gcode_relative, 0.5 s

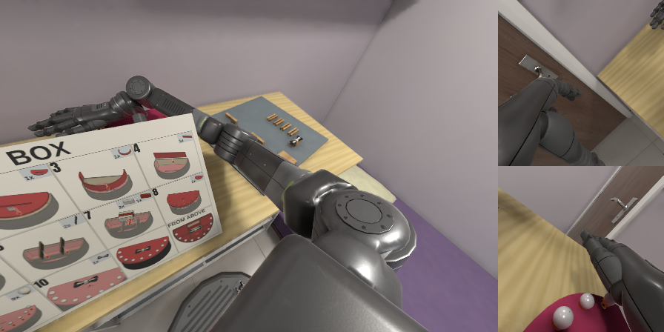R 699 -41 49, 15 44 -89, 29 84 46, 28, tips 55 104 75, 26 141 100, 4 153 102, -17 142 101, -40 123 85. L 658 378 281, -1 0 -100, -89 45 1, 96, tips 15 13 123, 23 -104 125, 6 -106 126, -10 -40 66, -21 -39 59. Base. Head -47 43. Camera 148 -60 454, 35 -54 -77, -72 -68 15

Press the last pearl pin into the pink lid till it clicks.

T1 G91 G1 X32.3 Y-1.3 Z-14.5 A0.2 B0.1 C-10.0 S28.8
T2 G91 G1 X-0.1 Y0.2 Z0.0
